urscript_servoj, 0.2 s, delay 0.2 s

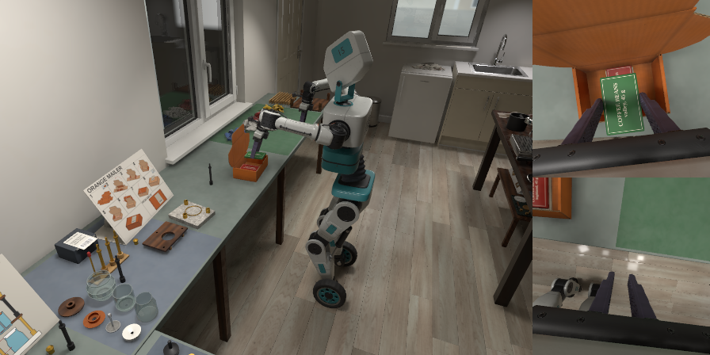R joints 118 68 -105 132 -82 88 -117, 358 -263 212, 13 0 -99, 0 -100 0, 28. L joints 102 16 -111 87 -92 70 -103, 544 53 129, 26 2 -97, 8 -100 0, 74. Torso joints 355. Base. Camera -216 1752 1064, 32 -80 -51, -93 -38 1
servoj([2.0603, 1.1881, -1.8413, 2.3083, -1.4335, 1.5287, -2.0446]) # right
rq_move(200) # right
servoj([1.7874, 0.2725, -1.9304, 1.5180, -1.6029, 1.2175, -1.8039]) # left
rq_move(108) # left
set_torso([0.355])
set_base([0.000, 0.000, 0.0000])

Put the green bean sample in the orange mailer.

servoj([2.0604, 1.1892, -1.8410, 2.3089, -1.4333, 1.5287, -2.0445]) # right
servoj([1.7092, 0.2304, -1.9761, 1.4190, -1.6971, 1.1368, -1.8108]) # left
rq_move(117) # left
set_base([0.000, 0.000, -0.0001])
